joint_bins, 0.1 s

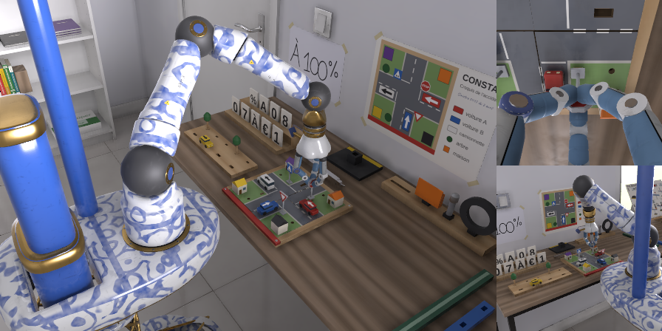R joints -44 49 -66 107 50 58 -14, 507 -37 85, 1 -6 -100, 87 -48 4, 2, tips 0 -9 145, 6 1 145, -10 5 146. Torso joints 486. Base. Camera -178 -778 827, 44 69 -57, 84 -54 0

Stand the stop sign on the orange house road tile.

129 129 129 128 129 127 128 0 128 128 128 128 128 128 128 128 128 128 128 128 128
